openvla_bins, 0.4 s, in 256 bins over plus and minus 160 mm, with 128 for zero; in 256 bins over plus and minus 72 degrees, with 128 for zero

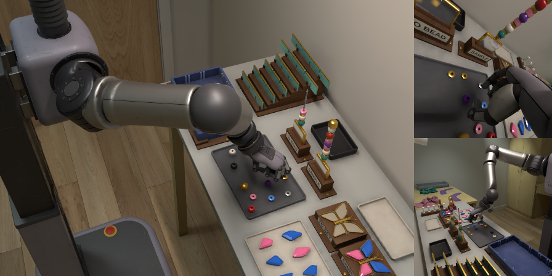R 157 93 1315, 0 67 75, 95 22 -20, 14, tips 14 20 90, 15 58 92, 5 36 62, -8 34 55. Base. Camera 1088, 0 -67 -75

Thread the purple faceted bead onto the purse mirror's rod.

128 131 131 128 128 128 46 128 128 128 128 128 128 128 128 128 128 128 128 128 128 128
